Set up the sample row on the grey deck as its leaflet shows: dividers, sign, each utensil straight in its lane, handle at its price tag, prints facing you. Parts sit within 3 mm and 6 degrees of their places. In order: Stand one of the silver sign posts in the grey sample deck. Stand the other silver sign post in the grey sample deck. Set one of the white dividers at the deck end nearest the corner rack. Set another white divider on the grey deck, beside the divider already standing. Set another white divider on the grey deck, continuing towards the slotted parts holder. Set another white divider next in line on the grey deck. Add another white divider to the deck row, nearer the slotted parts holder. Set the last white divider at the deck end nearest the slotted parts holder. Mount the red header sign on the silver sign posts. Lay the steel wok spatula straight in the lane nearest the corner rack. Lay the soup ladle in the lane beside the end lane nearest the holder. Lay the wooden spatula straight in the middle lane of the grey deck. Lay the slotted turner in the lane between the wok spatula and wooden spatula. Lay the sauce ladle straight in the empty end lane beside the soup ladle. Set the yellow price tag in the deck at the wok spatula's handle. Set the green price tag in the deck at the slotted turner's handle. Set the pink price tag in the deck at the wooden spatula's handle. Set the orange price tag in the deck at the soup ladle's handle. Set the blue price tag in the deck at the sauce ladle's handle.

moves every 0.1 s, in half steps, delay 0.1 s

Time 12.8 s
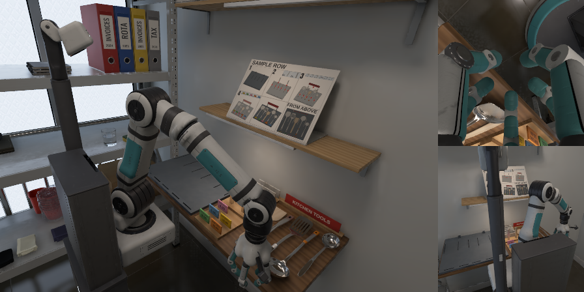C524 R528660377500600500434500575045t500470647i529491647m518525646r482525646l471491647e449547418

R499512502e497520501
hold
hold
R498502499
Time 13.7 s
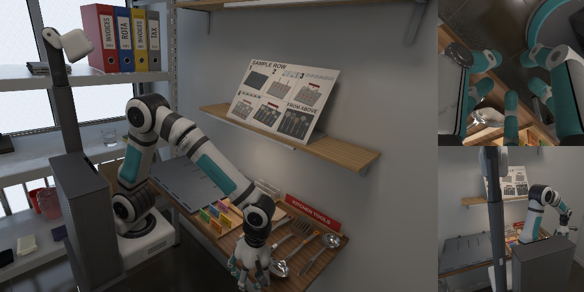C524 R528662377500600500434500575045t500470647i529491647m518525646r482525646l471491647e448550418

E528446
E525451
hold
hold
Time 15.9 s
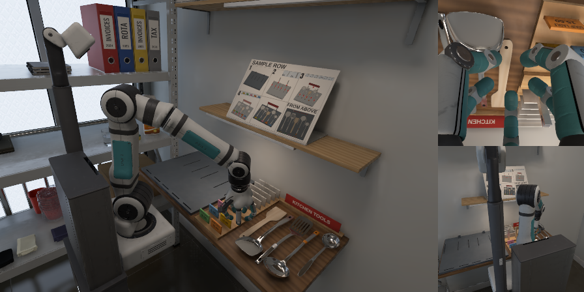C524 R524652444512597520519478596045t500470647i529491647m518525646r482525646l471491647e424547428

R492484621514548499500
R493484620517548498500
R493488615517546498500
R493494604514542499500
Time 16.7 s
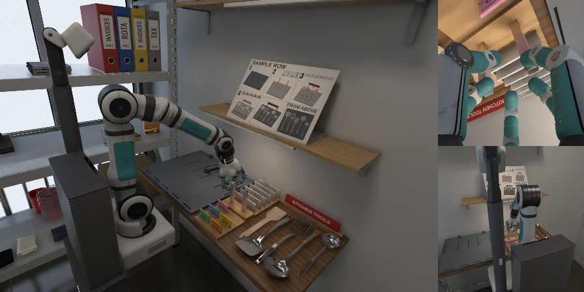C524 R521649488528593524569464563045t500470647i529491647m518525646r482525646l471491647e425547427

hold
R498498499502500501500
R499500497
R501500498
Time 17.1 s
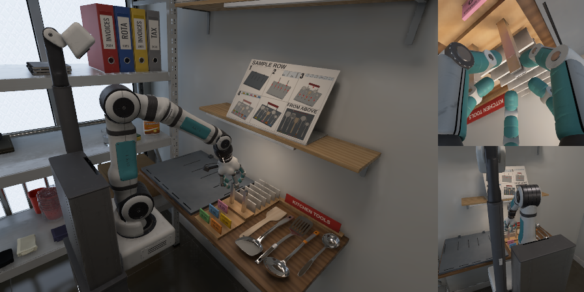C524 R521650490528593524571463560045t500470647i529491647m518525646r482525646l471491647e425547427

hold
hold
R502498497
hold
hold
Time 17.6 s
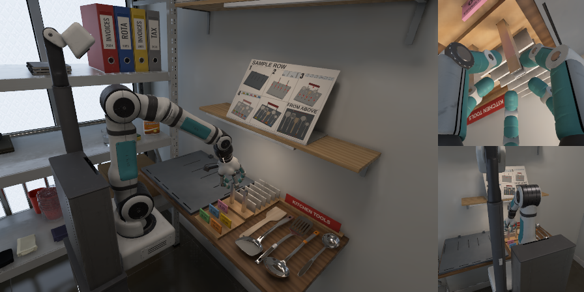C524 R521650490528593524571463560045t500470647i529491647m518525646r482525646l471491647e426547427

hold
R503520504
R505540512
R506548515500498500500
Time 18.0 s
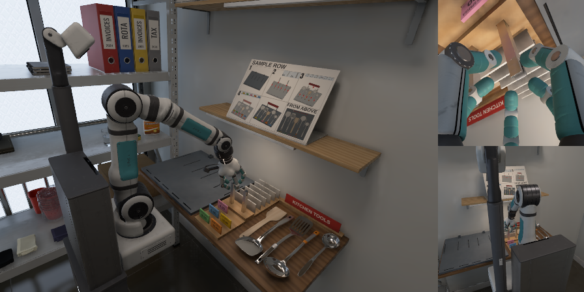C524 R522654491528593524571463560045t500470647i529491647m518525646r482525646l471491647e429547429

R505542512
R502524505
hold
R499498497
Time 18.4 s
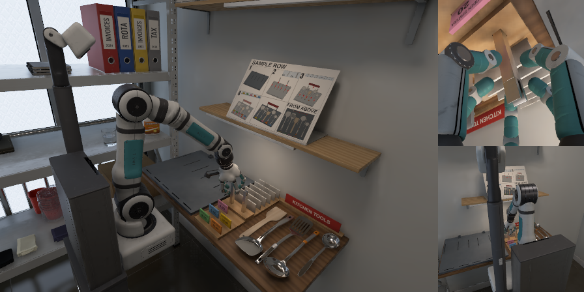C524 R522660493528593524570463561045t500470647i529491647m518525646r482525646l471491647e433547431

Rt500502500i497501500m499499500r501499500l503501500
Rt500506500i494502500m497496500r503496500l506502500
Rt500509500i491503500m495493500r505493500l509503500
Rt500510500i490503500m494491500r506491500l510503500
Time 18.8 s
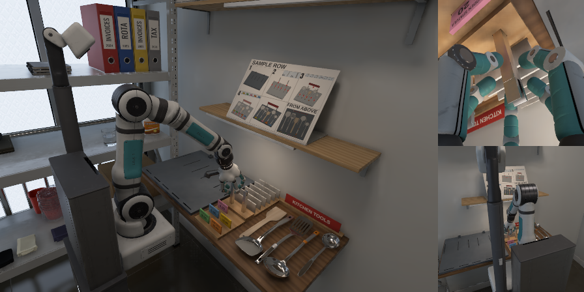C524 R522660493528593524570463561039t500474647i525492647m516523647r484523647l475492647e433547431

Rt500510500i494502499m494491500r506491500l506502499
Rt500506500i494502499m497496500r503496500l506502499
Rt500504500i495501500m497495500r503495500l505501500
Rt500509494i487504493m492489492r508489492l513504493
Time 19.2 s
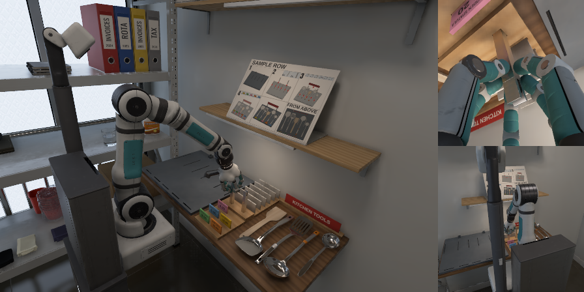C524 R522660493528593524570463561020t500483647i516495647m511515647r489515647l484495647e433547431

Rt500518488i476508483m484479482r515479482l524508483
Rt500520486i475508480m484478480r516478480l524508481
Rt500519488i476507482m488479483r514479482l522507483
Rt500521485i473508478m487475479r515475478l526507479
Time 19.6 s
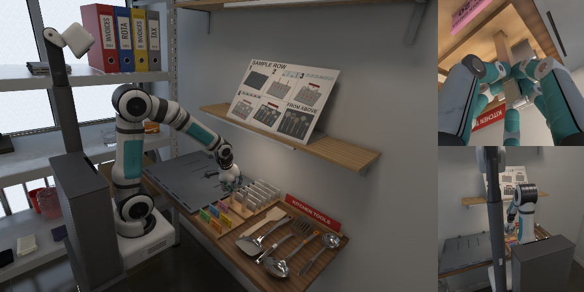C524 R522660493528593524570463561013t500486645i513497645m506513645r493513645l488497644e433547431

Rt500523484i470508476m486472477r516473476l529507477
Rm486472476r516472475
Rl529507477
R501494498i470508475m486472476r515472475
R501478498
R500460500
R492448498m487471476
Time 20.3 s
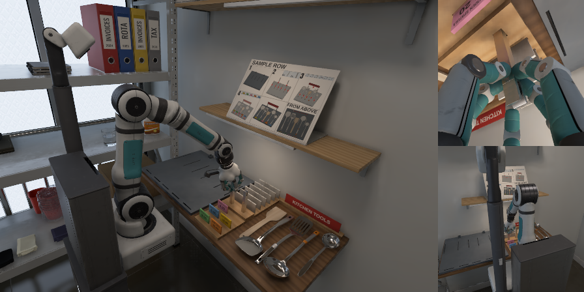C524 R522657493527593524570464561013t500486645i513497645m506513645r493513645l488497644e431547430

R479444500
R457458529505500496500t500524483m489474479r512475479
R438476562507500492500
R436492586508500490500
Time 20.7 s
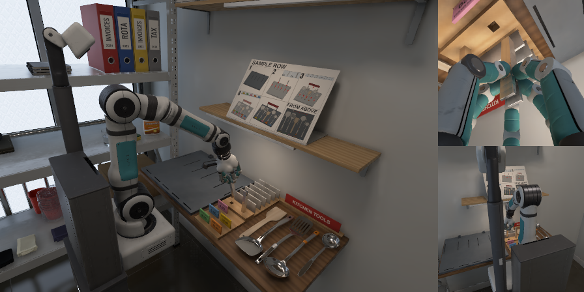C524 R517648496529592525570461560010t500485645i513498644m505511643r494510643l488497644e424547426

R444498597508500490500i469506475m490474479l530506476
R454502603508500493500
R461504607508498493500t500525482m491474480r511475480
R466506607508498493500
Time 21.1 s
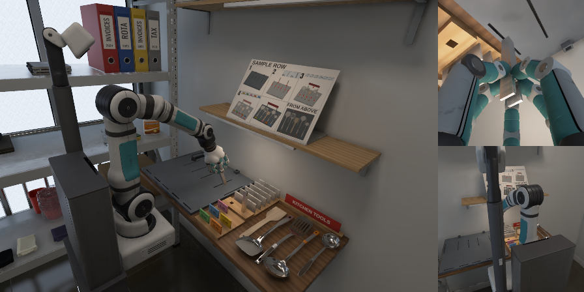C524 R505647516536589530567454558010t500485646i513497644m506510643r494510643l488497644e426547426

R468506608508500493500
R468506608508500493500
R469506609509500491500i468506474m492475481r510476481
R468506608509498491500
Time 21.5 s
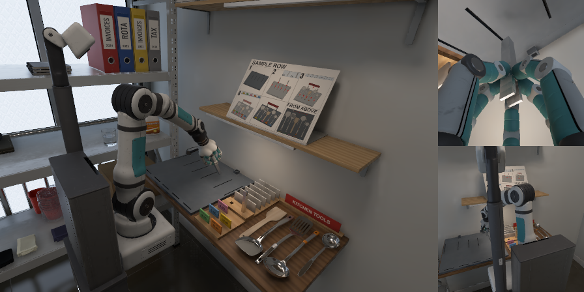C524 R498648540540585534564447556010t500485646i513497644m506510643r494510643l488497644e433547438

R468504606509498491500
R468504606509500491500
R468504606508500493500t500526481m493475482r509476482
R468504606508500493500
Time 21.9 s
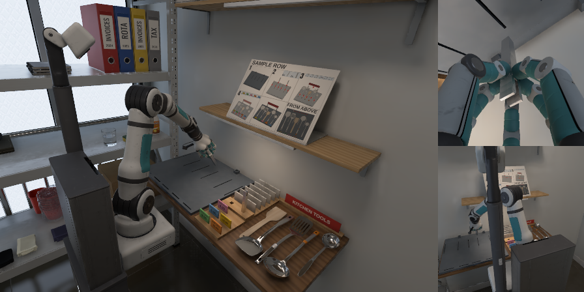C524 R491650565546580539560440552010t500485646i513497644m506510643r494510643l488497644e436551454

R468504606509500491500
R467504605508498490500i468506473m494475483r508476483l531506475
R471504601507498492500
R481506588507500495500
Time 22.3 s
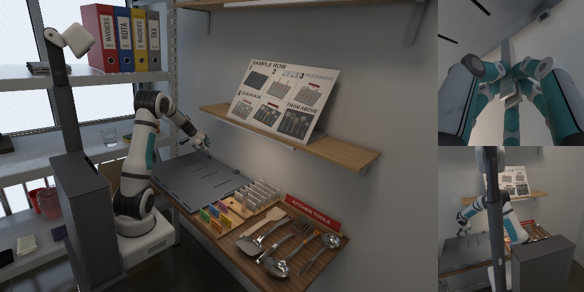C524 R484651589550575543557434549010t500485646i513497644m506510643r494510643l488497644e436558472

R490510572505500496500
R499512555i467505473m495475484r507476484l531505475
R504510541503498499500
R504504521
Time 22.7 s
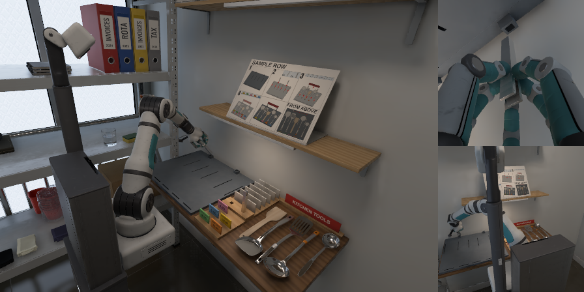C524 R481654607552573544555431548010t500485646i513497644m506510644r494510644l488496644e436569486

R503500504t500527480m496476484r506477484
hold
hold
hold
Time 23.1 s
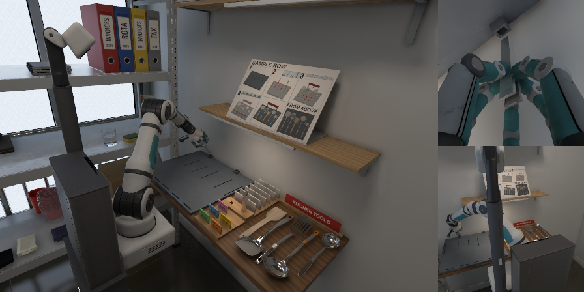C524 R482655609552572545554431547010t500484646i513497644m506510644r494510644l488496644e436569487

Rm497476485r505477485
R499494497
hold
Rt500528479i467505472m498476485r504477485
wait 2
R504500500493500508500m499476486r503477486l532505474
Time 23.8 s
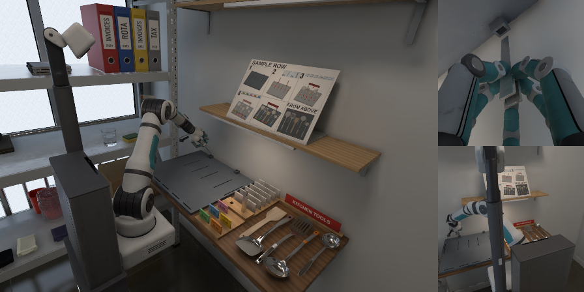C524 R482654609552572545554431547010t500484646i513497644m506510644r494510644l488496644e436569487

R510504503487500516500
R510504503488498518500
R505506503490498515500
R502506501i467504473m500476487
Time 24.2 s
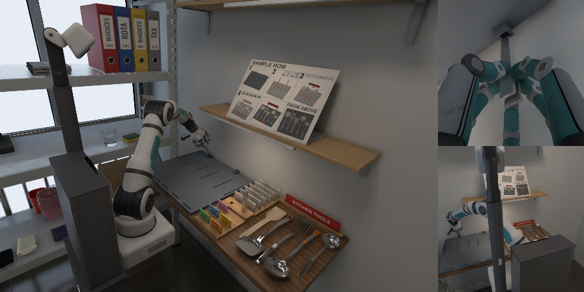C524 R483656610544581540561441553010t500484646i513497644m506510644r494510644l488496644e439573490

R501510498t500522485i473503481m497483490r505484490l525504482
Rt500508496i490501495m499494497r501494497l509501495
Rt500499500i500501500m500500499r499500500l500500501
Ri500500499m501500500l499500500
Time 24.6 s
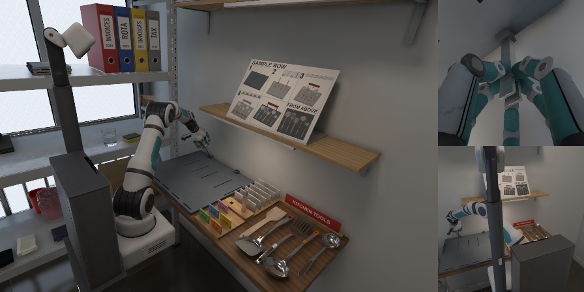C524 R483658610543582538562443554012t500483646i514496645m506511644r493511644l487496645e439573491

Rt500500499i500500499m501500499r500500499
Rt500500499i500500499r500500499
Rt500498499i502499500m502502500r498502500l498499499
Rt500495500i505498500m504505501r495505501l494498500
Rt500495500i507497501m506507502r494507502l492497501
Rt500497501i505497501r496505502l495498502
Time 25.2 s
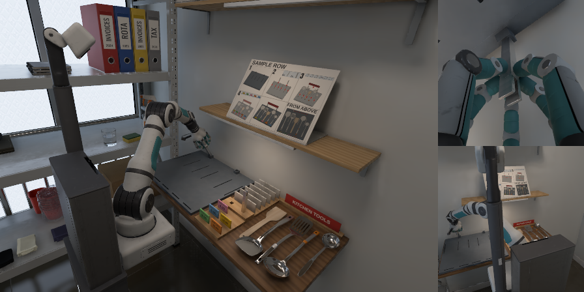C524 R483658610543582538562443554022t500478646i518495645m510515644r490515644l482495645e439573491

Rm503503502
R504490500508500490500i501499501r499501501l499499501
R509484505514502483500t500499500i502500501m501501501r498502501l498499500
R510480508515502481500i502500501m501501500
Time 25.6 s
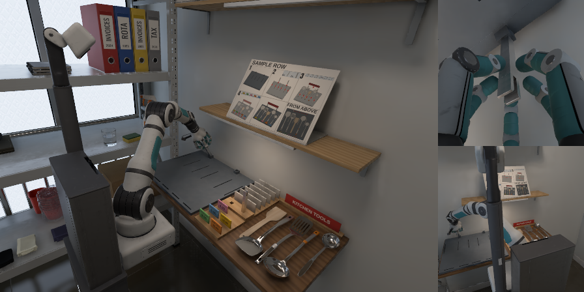C524 R484657611545580540560440553031t500476647i522493646m514519646r487518646l478493646e439573490

R510484510513500484500t500499500
R513488510510500490500t500498500i502499500m502502500r499502500l498499500
R517490511506500494500
R517492511503500495500
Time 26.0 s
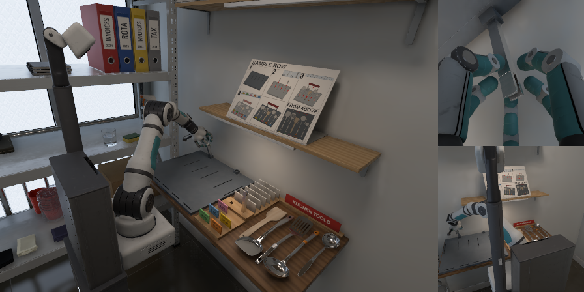C524 R487654613553570547553429546034t500475647i524492647m515520646r485520647l476492646e438572490

R515496510502500497500
R514496508504500497500
R510496506504500497500
R509496505
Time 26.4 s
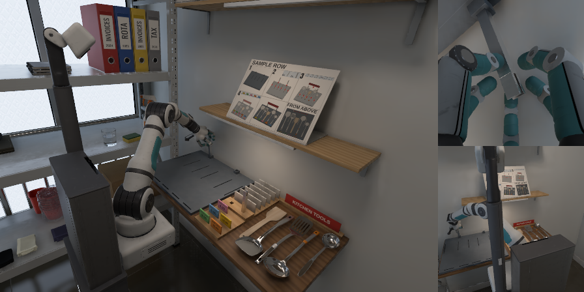C524 R490653616555568548551427545037t500473647i525492647m516521647r485521647l475492646e439574492

R509496505
R508496502
hold
hold
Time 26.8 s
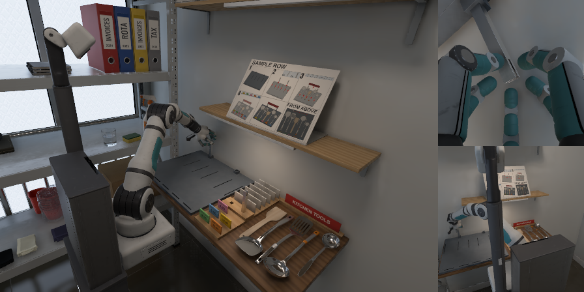C524 R492653618556567548551426544037t500474647i525492647m516521647r485521647l475492646e440576493

hold
R489482487504500497500t500497500i504499500m502503500r498503500l496499500
R475468475505500496500t500496500r497503500
R457466449499500502500r498503500
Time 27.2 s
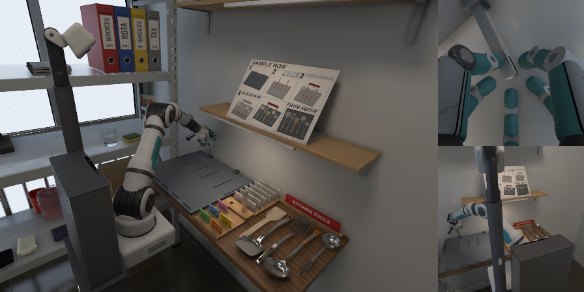C524 R490650616557565550550424543042t500471647i527491647m517523647r483523647l473491646e438572490

R450474422491500509500
R476482400490500510500
R509490389492500510500
R530496384492500510500
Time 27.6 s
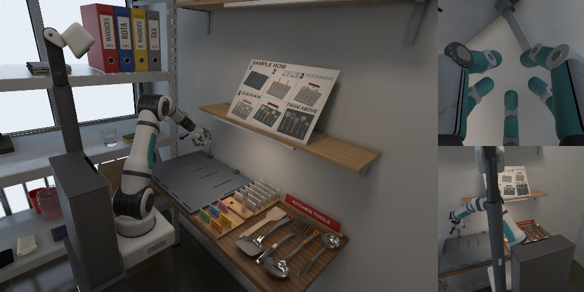C524 R485646596553571546554430547045t500470647i529491647m518524647r482525647l471491646e436560475

R535496384491500509500
R537496383492502507500
R537496383493502508500
R536496385492500510500
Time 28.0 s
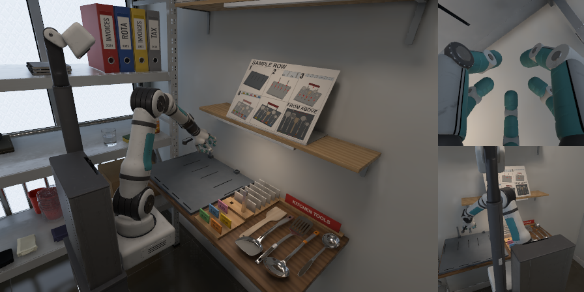C524 R491646574549576543557435550045t500470647i529491647m518524647r482525647l471491646e436554461

R536496385492500510500
R536496385492502507500
R536496385492502507500
R536496385493500508500
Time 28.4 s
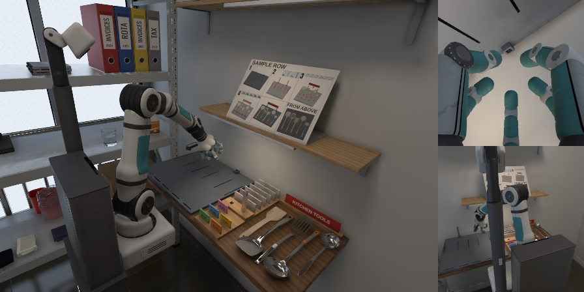C524 R499646550545581539561441553045t500470647i529491647m518524647r482525647l471491646e435548444

R536496385493500508500
R535496384492500507500
R536496385492502507500
R536496385492502507500
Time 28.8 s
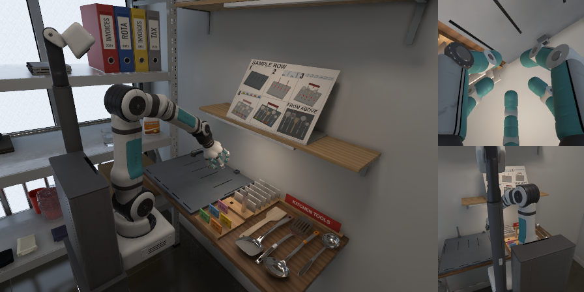C524 R506645525540585535564447556045t500470647i529491647m518524647r482525647l471491646e429547430

R536498385492500507500
R536498385493500508500
R538496386493500508500
R543498389492502507500
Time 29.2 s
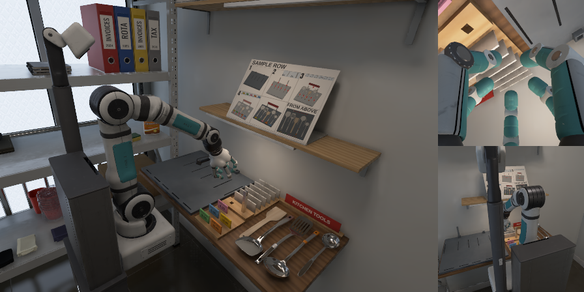C524 R515645497534589531567454558045t500470647i529491647m518524647r482525647l471491646e419547422

R548500396492502507500
R556504416492500507500
R562506438492500507500
R559508460493500505500
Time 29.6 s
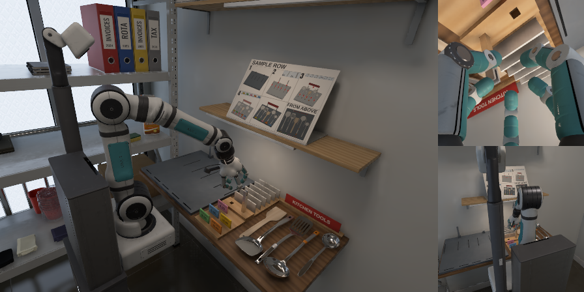C524 R526646479529592527569460560045t500470647i529491647m518524647r482525647l471491646e422547426

R549508477
R529506489497502501500
hold
hold
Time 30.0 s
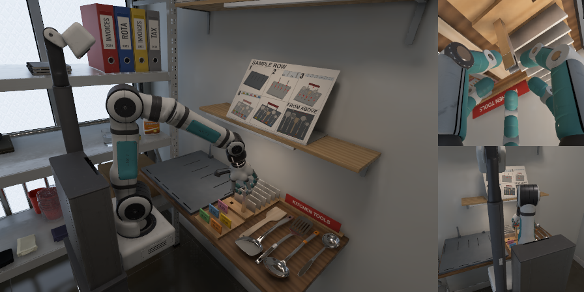C524 R533647476528593525570463561045t500470647i529491647m518524647r482525647l471491646e428547429

hold
hold
hold
R500500500
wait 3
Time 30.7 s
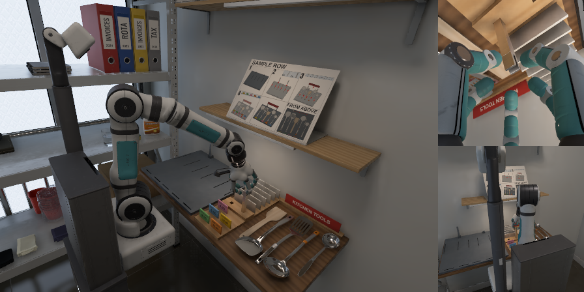C524 R533647476528593525570462561045t500470647i529491647m518524647r482525647l471491646e428547428

R502514501
R505530503
R506542506
R508544507
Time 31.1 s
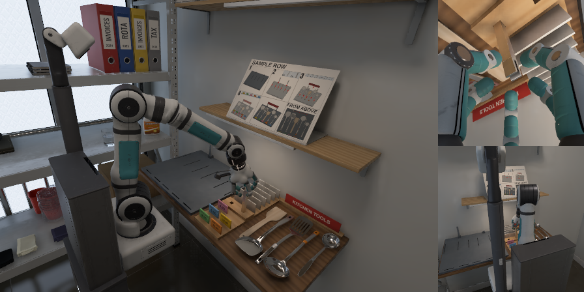C524 R534651477528593524570463561045t500470647i529491647m518524647r482525647l471491646e431547429

R506538506
R505530503
R502516501
hold
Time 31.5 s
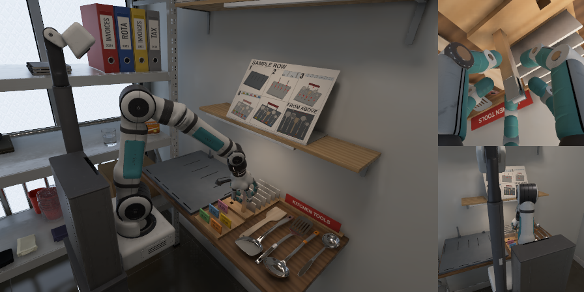C524 R535659478528593524570463561045t500470647i529491647m518524647r482525647l471491646e436547432

hold
Rt500502500i498500500m499499500r501498500l501500500
Rt500505500i495501500m497496500r503495500l504501500
R501500498t500508500i492503500m495493500r505493500l508503500
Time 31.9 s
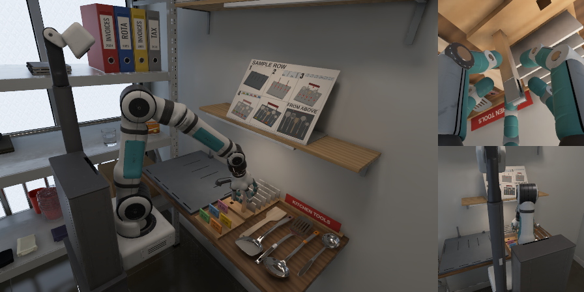C524 R535660478528593525570462561043t500471647i528491647m517524647r483524647l472491646e437547432

Rt500510500i490503500m493491500r506492500l510503500
Rt500511500i489504500m493490500r507491500l511504500
Rt500505500i494502500m496495500r504495500l505502500
R498498499t500505500i495502500m497496500r503495500l505502500
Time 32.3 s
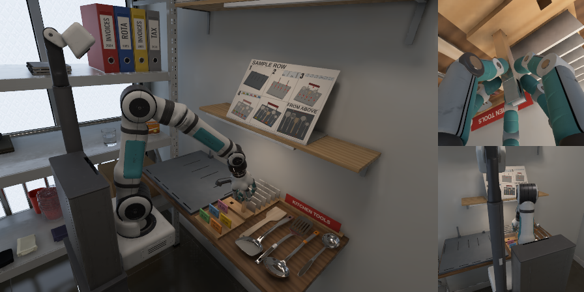C524 R535660478528593525570463561019t500483647i516495647m510514648r490514648l483495647e437547432

Rt500506497i493502496m495493495r505493495l507502496
Rt500515491i481506487m487482486r512483486l519506488
Rt500520487i475508481m483477480r516477480l525508482
Rt500518489i480506486m486480484r512481485l521506486
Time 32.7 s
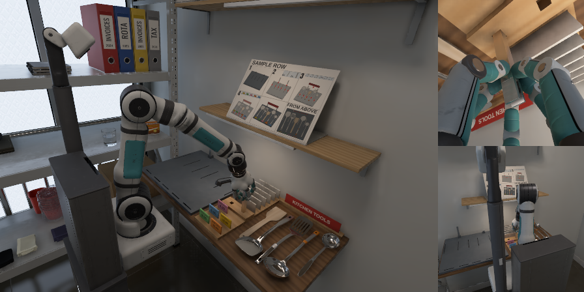C524 R535660478528593524570463561014t500485646i512497645m508512646r493512645l486496645e437547432

Rt500519488i478506485m486478482r512479484l523506484
Rt500519487i477506483m487477481r512477482l524506483
Rm487476481
hold
R501494498t500522485i474507480m486474478r513475479l527507480
R501478498t500523484i473508478m485473476r514473477l528507478
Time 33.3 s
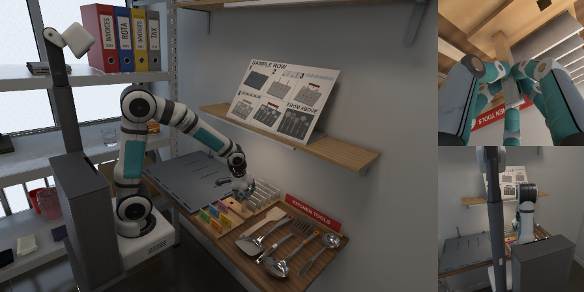C524 R535659478528593524570463561012t500485645i512497645m507512645r494512645l487496645e437547432

R498458499t500524484i472508478m485472475l529507477
R487444499
R472442505m485471475r514472477
R448460535502500497500t500525483m486473477r513474478
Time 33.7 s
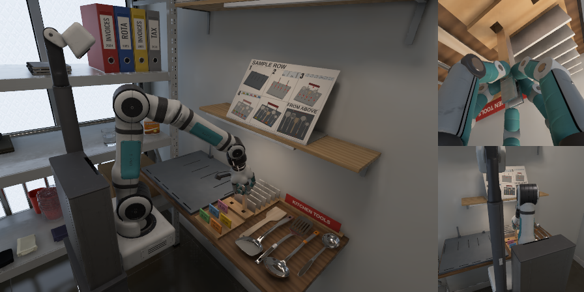C524 R533650478528593524570463561011t500485646i512496644m506511645r494511644l487496645e432547430

R429480570505500496500
R421492589505500496500t500525483i472508478m487474478r512475479
R423498592505500496500
R436502599506498494500i472507479m488474479r511475480
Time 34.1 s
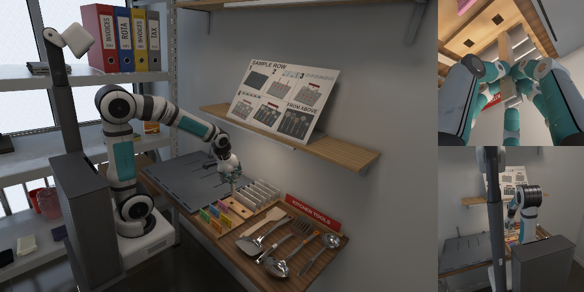C524 R518646494532591526569459560011t500484646i512496644m506510645r494510644l487496645e423547425

R454504607508498493500
R482506614512500491500
R508510617515500485500
R524514617516498484500m489474479r510475481
